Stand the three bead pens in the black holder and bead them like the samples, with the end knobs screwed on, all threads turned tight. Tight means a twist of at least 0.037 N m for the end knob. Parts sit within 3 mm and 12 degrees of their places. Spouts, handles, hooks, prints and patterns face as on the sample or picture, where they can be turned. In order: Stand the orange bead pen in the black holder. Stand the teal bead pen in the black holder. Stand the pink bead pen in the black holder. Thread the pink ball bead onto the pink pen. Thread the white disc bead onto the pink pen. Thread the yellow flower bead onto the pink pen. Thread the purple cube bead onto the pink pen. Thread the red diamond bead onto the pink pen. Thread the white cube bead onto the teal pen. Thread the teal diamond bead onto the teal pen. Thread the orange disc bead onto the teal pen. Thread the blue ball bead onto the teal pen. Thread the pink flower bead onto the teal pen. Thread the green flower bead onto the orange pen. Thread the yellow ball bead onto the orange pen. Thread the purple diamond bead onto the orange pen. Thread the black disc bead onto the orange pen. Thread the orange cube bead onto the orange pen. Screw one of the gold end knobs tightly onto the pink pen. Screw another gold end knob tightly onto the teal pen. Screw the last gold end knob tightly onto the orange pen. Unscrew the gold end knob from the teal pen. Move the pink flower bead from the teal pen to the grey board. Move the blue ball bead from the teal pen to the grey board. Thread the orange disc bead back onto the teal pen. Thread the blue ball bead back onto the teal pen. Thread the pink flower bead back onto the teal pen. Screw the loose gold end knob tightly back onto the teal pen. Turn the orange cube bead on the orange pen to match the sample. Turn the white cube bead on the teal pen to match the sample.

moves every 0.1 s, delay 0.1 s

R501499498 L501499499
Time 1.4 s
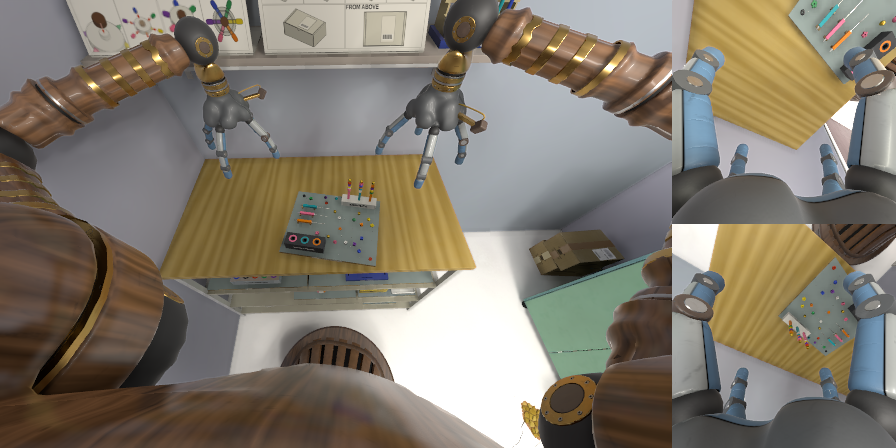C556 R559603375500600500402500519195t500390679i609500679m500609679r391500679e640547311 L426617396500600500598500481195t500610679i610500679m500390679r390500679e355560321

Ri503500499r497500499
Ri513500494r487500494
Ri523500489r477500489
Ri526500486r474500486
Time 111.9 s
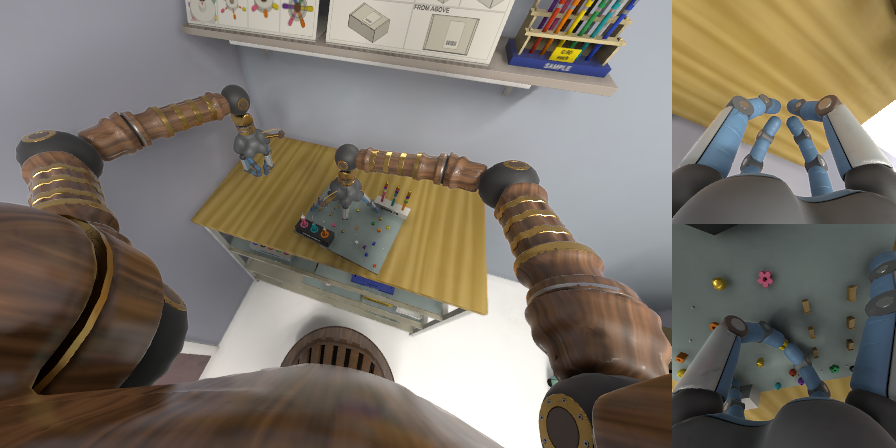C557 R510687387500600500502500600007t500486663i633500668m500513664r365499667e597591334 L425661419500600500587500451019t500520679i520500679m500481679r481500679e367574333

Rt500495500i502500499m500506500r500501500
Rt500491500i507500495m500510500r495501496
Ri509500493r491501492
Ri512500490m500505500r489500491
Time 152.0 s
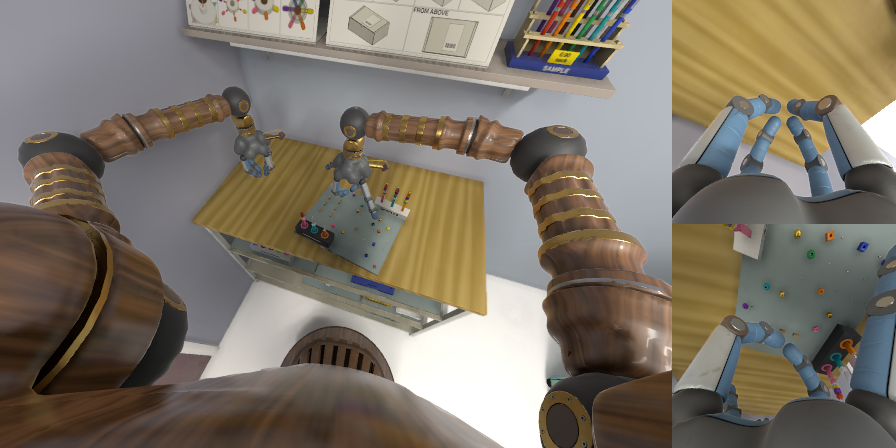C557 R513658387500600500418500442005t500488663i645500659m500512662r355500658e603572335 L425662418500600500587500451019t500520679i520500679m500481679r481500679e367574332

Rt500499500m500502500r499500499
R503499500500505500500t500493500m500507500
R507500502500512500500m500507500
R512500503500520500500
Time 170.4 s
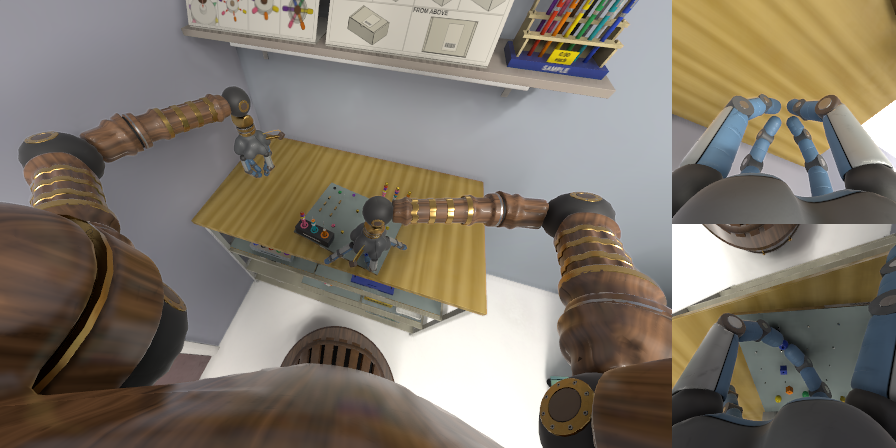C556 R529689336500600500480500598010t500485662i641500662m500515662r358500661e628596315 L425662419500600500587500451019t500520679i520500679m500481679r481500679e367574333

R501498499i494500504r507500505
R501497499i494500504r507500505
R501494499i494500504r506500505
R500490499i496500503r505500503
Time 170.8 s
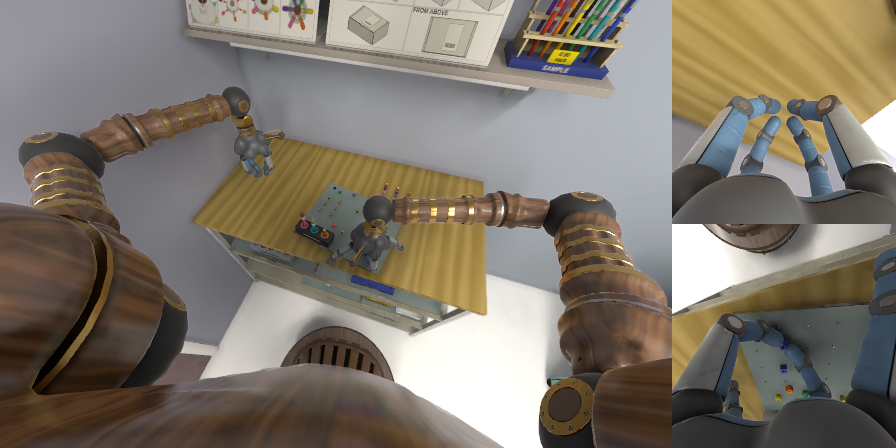C556 R529687336500600500480500598010t500485662i635500666m500515662r365500666e629596315 L425662419500600500587500451019t500520679i520500679m500481679r481500679e367574333

R496481501e497488507
R491471503500499500500r501500500
R481460508500497500500r500499500
R471453512500496500500e475477524
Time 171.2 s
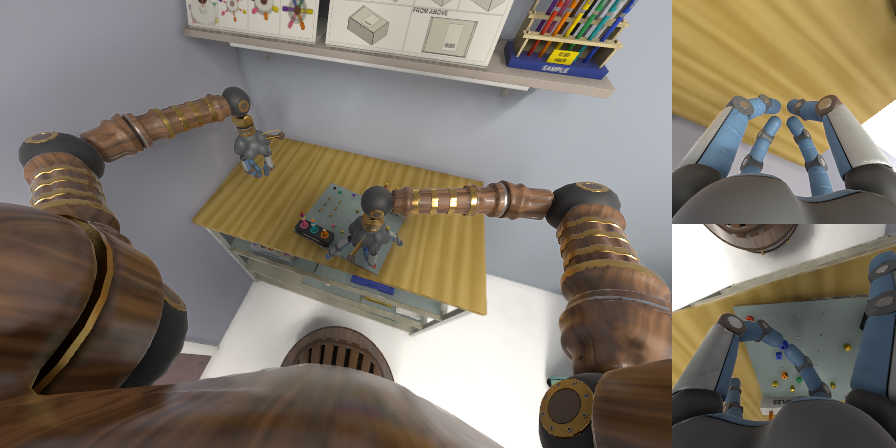C556 R524675339500600500479500598010t500485662i632500668m500515662r368500668e625589320 L425662419500600500587500451019t500520679i520500679m500481679r481500679e367574333

R463452516500496500500e467474528
R458456517500496500500
R455462519500495500500
R452468521500494500500e453484524
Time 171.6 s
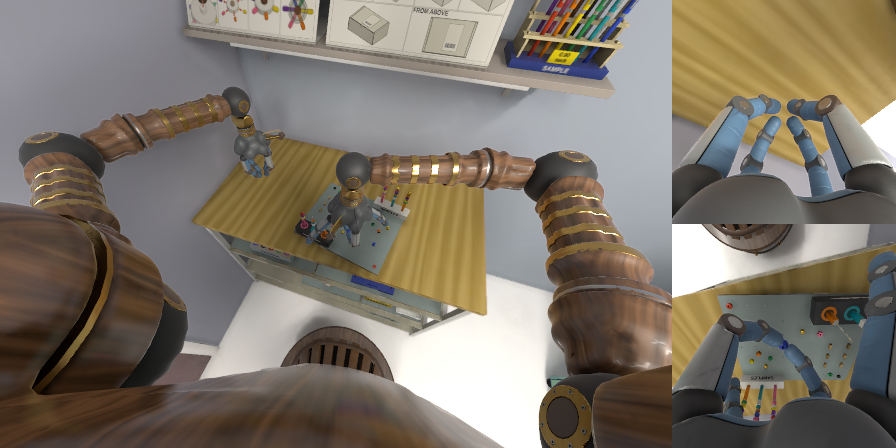C556 R506656347500600500472500596010t500485662i632500668m500515662r368499668e609579332 L425662419500600500587499451019t500520679i520500679m500481679r481500679e367574333

R449479522500494500500e448487522
R449489522500495501500e447492518
R459496518501496501500
R472499513501497501500
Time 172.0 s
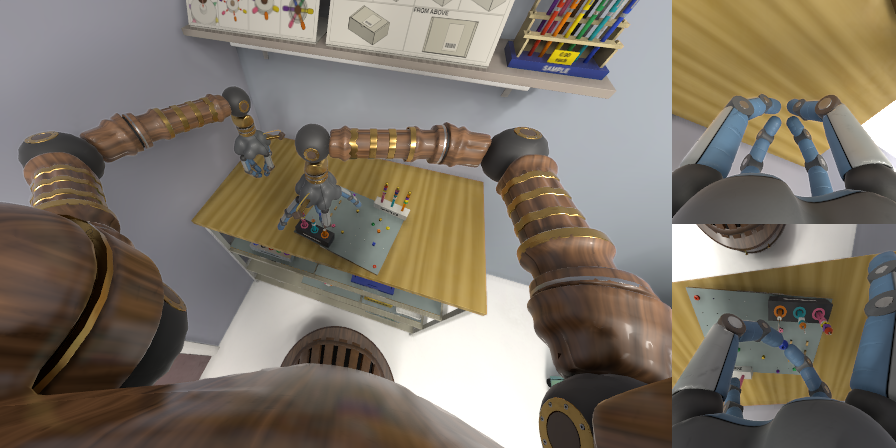C557 R485650356501600499464501593010t500485662i632500668m500515662r368499668e587575340 L425662419500600500587499451019t500520679i520500679m500481679r481500679e367574333

R486500506501498501500
hold
hold
hold
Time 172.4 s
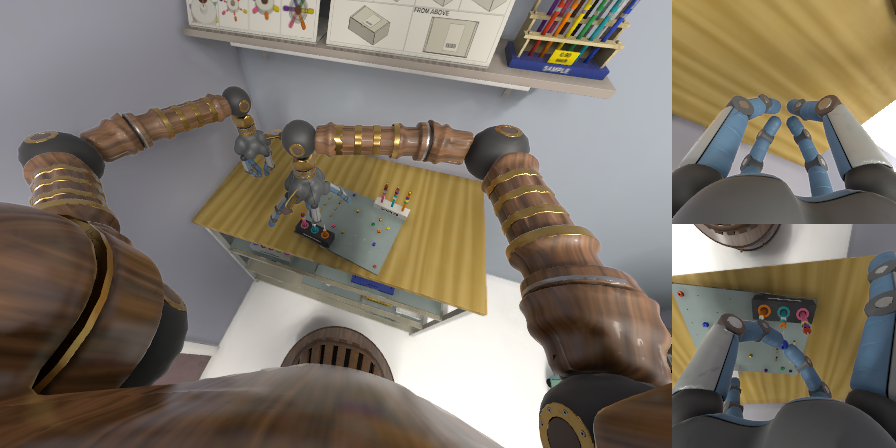C557 R481650358500600500463500593010t500485662i632500668m500515662r368499668e584575340 L425662419500600500587500451019t500520679i520500679m500481679r481500679e367574333

hold
hold
hold
R501500499
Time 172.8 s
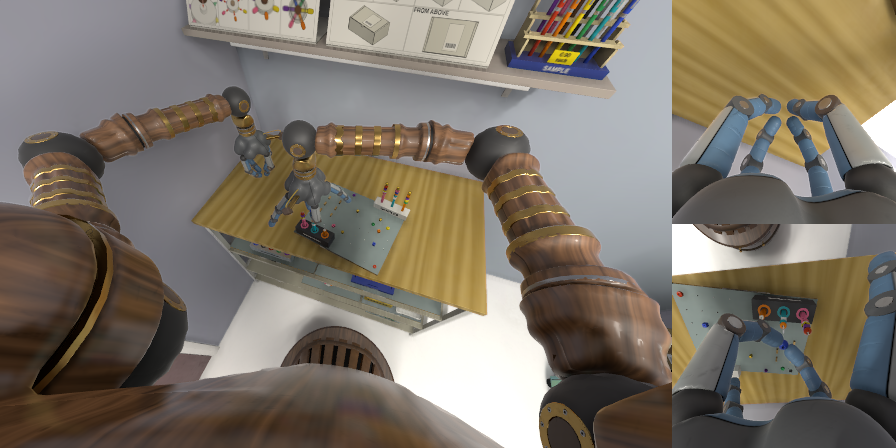C557 R481650358500600500463500593010t500485662i632500668m500515662r368499668e584575340 L425662419500600500587499451019t500520679i520500679m500481679r481500679e367574333

hold
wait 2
R500507498
R500514498
R501512499
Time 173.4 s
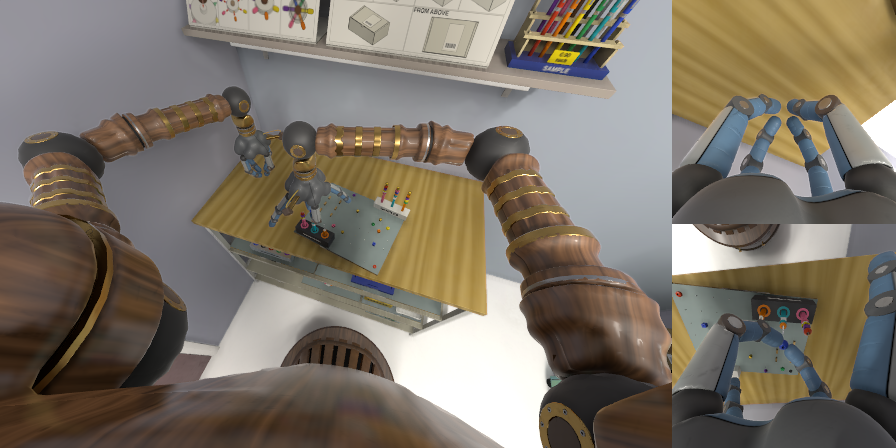C557 R481653358500600500463500593010t500485662i632500668m500515662r368499668e583577340 L425662419500600500587500451019t500520679i520500679m500481679r481500679e367574333

R501507499
R501506499
R501507498
R501511498e497503500
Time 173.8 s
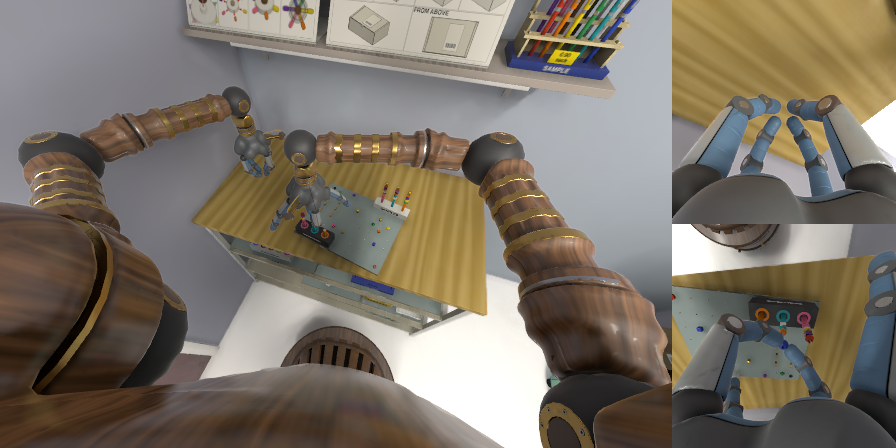C557 R481657358500600500463500593010t500485662i632500668m500515662r368499668e583580340 L425662419500600500587500451019t500520679i520500679m500481679r481500679e367574333

R501514499m500499499r500501500
R501510499t500501500m500499500r500501500
R501505498t500499500m500501500r500499500
Rt500498500m500501500r500499500
